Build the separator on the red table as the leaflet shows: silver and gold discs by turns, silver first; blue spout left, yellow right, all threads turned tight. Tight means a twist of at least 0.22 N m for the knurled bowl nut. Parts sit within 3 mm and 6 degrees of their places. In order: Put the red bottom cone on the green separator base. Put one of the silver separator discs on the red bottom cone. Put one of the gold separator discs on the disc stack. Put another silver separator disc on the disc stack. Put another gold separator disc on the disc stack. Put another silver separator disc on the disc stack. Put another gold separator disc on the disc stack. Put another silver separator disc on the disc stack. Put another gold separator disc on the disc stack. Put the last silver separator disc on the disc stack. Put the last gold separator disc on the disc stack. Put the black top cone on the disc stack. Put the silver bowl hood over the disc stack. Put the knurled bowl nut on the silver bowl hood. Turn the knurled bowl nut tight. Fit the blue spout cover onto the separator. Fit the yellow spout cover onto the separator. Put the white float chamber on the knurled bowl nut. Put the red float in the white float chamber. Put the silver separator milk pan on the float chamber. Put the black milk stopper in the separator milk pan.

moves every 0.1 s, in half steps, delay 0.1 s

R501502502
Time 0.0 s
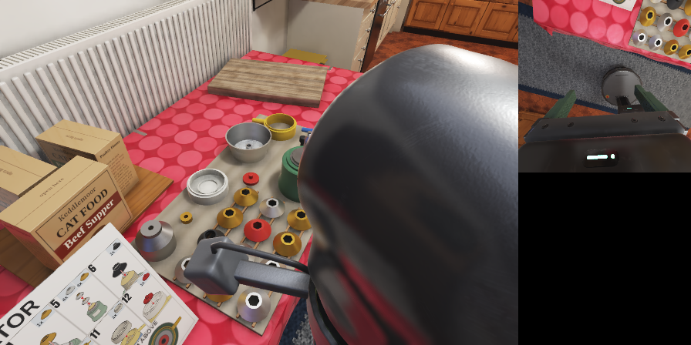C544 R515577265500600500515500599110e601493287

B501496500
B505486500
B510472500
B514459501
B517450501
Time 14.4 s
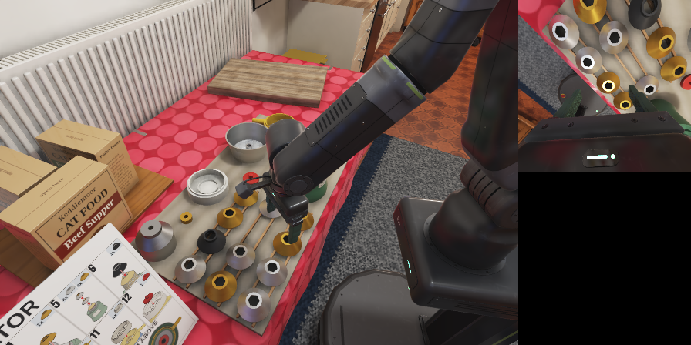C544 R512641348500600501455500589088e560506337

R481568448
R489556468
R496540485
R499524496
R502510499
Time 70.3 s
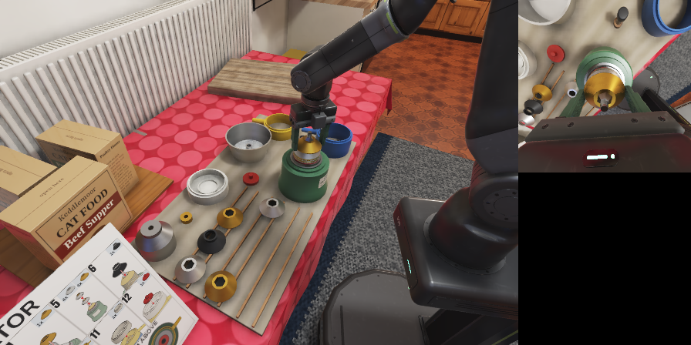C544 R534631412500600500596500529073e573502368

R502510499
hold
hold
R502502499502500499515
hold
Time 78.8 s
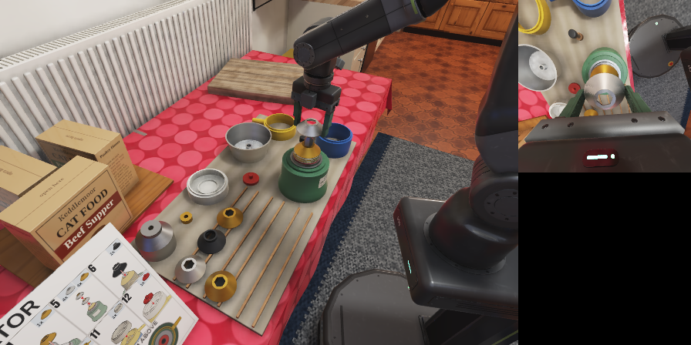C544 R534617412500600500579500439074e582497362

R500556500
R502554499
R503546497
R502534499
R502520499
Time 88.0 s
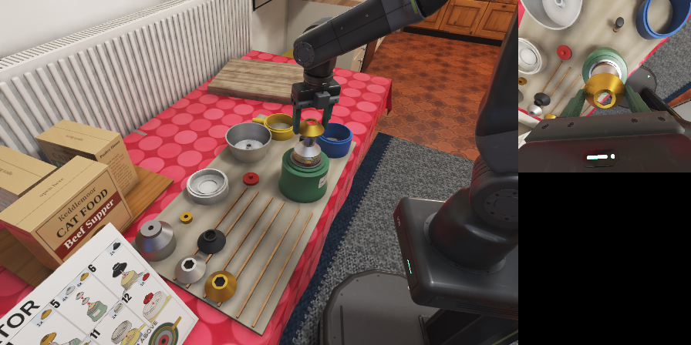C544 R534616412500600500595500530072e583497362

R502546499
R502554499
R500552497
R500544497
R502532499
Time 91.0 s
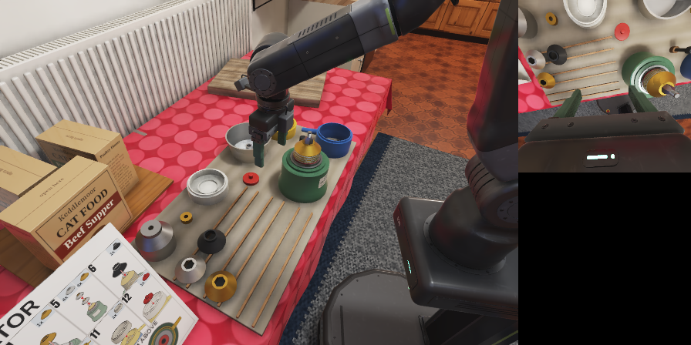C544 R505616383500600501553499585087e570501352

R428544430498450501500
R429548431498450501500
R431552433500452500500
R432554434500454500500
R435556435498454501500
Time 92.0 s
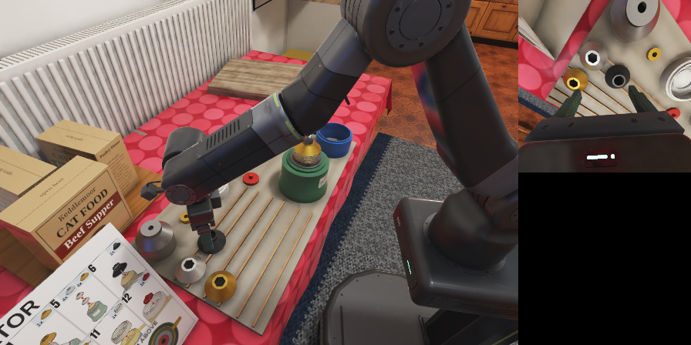C544 R467644346500600500467500595087e536525335

R460558460498472501500
R477544478498482501500
R490528490500490503500
R497514497
R501506502500500500500
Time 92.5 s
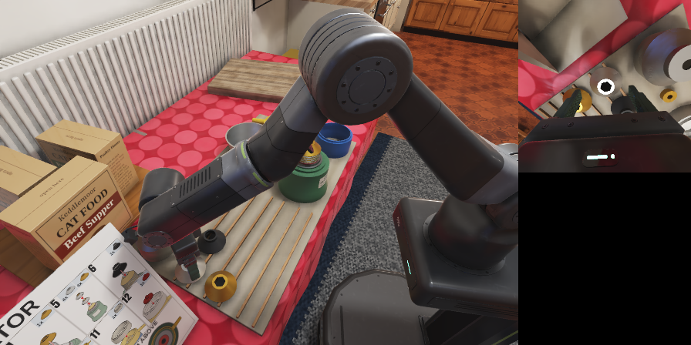C544 R457657337500600500447500585087e526538330

hold
hold
R503500500
hold
R503498500
R504498502
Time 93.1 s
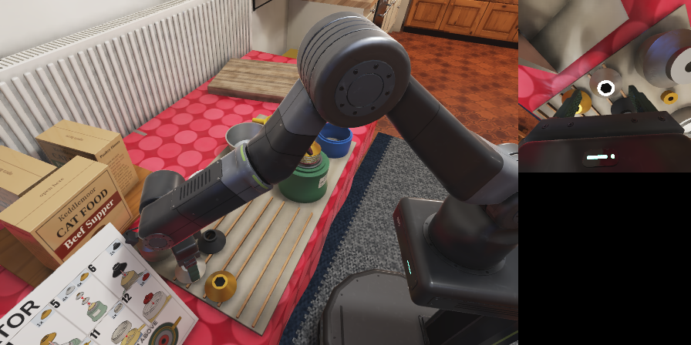C544 R457658337500600500447500585087e526538330

hold
hold
hold
R501518504
R499534506
R501544504
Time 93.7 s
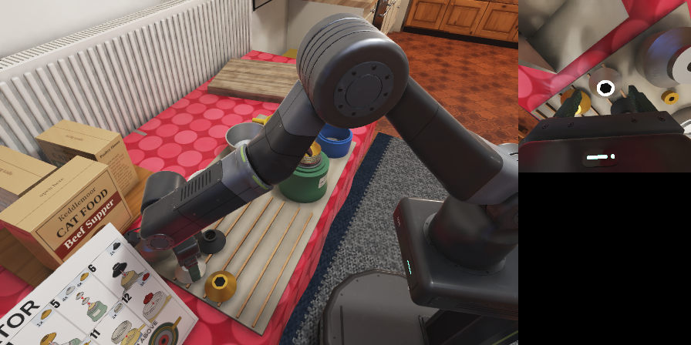C544 R458660338500600500447500585087e525539330

R501544502
R503536500
R503522500
R503510500
hold
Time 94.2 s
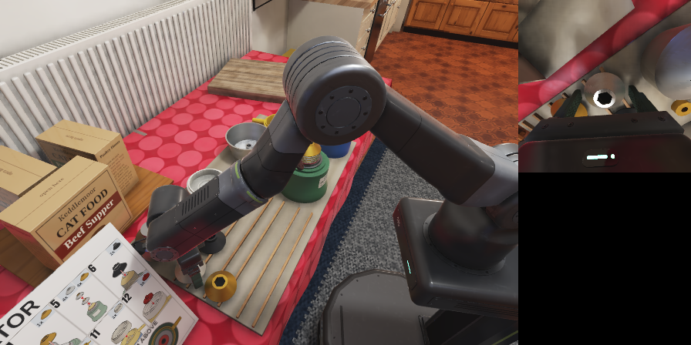C544 R457669338500600500447500585087e522545330

hold
R500500500500500500479
hold
hold
hold
hold
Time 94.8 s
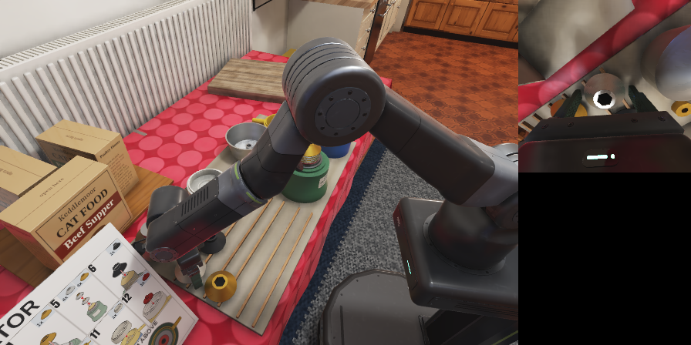C544 R457669338500600500447500585080e522545330

hold
hold
hold
R503500500500500500490
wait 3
R501484502
R507466505
R522448521498498501500
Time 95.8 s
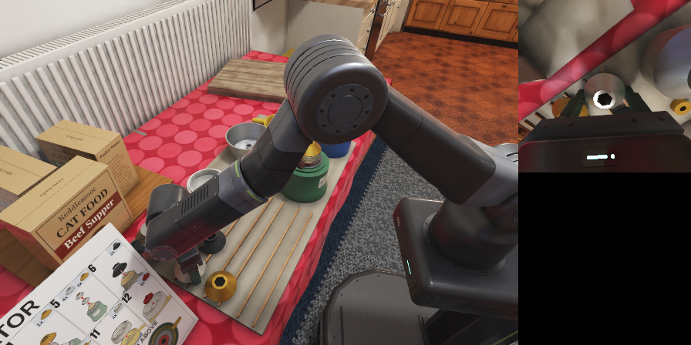C544 R457667338500600500447500585074e522544330

R541440539500494500500
R557436555500492500500
R567440561500492500500
R571442566500492500500
R572444568502492499500
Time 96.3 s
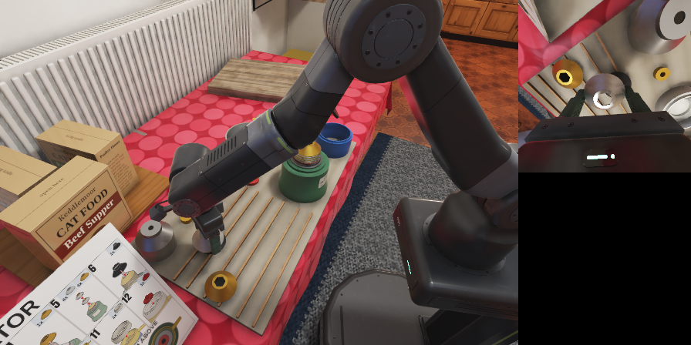C544 R471650351500600500442500581074e533528337

R572446568502490499500
R574448569500490500500
R574450569500490500500
R575452568500490497500
R576452569500490497500
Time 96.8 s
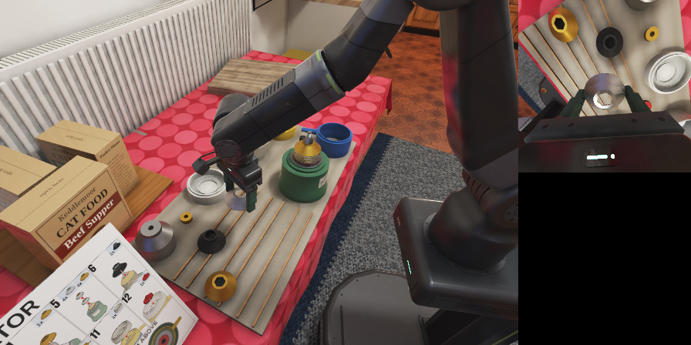C544 R490636369499600500435500576074e549513347

R575452571502490499500
R575454571502490499500
R576456569500490500500
R578458571500490500500
R578460571502490499500
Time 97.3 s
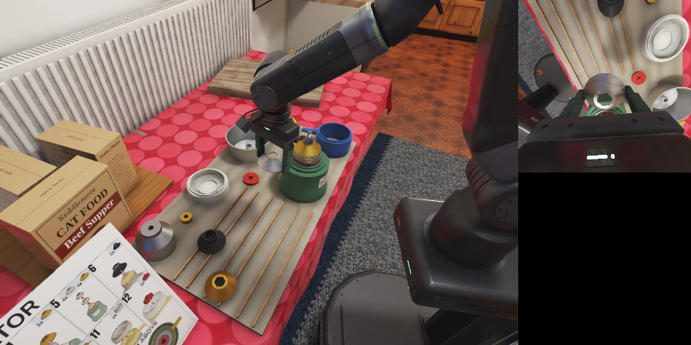C544 R510623389499600499428500569074e567502355

R578464571502492499500
R576468572502492499500
R571476566502494499500
R561486556502494499500
R540502537
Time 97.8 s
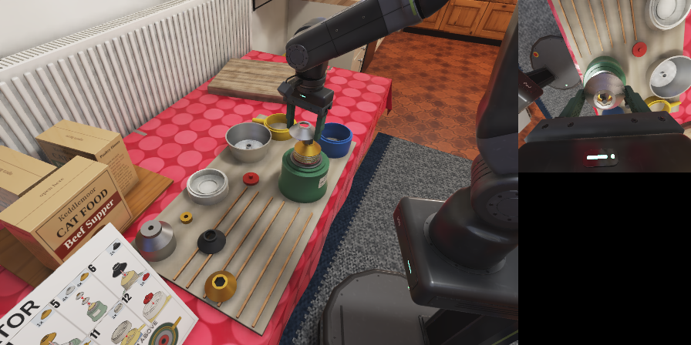C544 R530614408500600500423500564074e582497360

R521514519500498500500
R508512507
hold
hold
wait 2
R500502497
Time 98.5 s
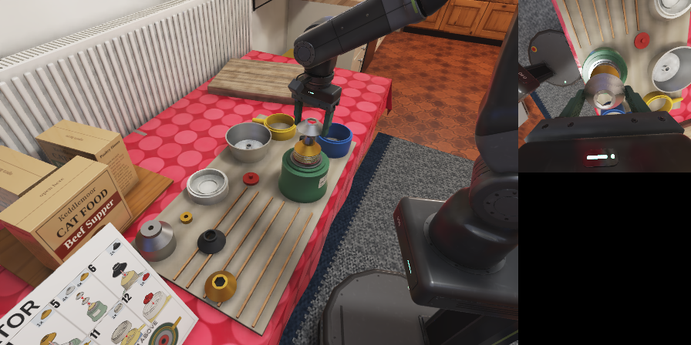C544 R534616412500600500422500562074e583497362

R497504497
hold
hold
hold
R503514497
R503530497
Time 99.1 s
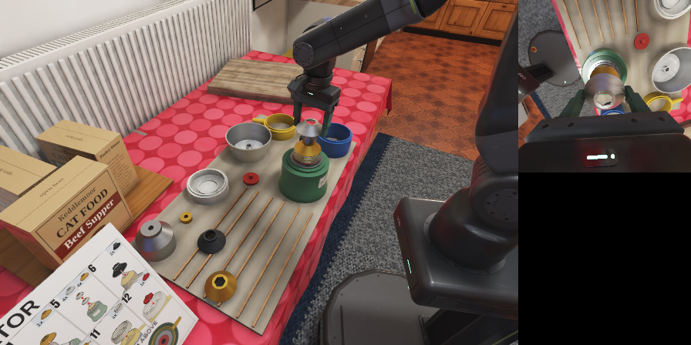C544 R534616412500600500422500562074e583497362

R502544499
R502550499
R502548499
R502542499
R502530499
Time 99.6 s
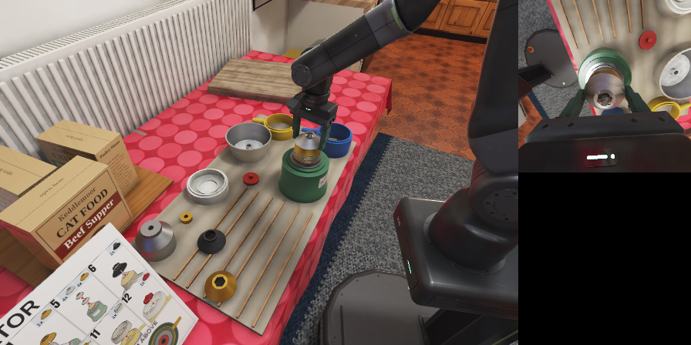C544 R534628412500600500422500562074e576500366

R502518499
R502508499
hold
hold
R502502499500500500514
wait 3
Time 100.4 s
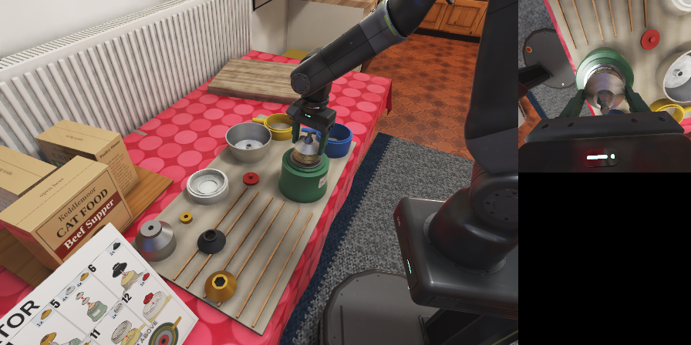C544 R534631412500600500422500562073e573502368

hold
hold
R500498497
R500486497
R498476494
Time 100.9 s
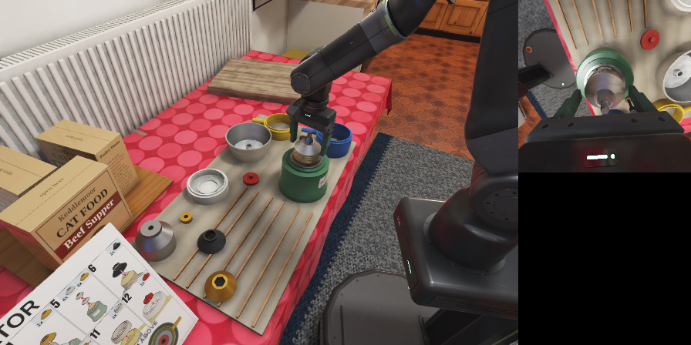C544 R534631411500600500422500562087e574502368

R488476479
R473482457
R457494434
R448506419
R443516413
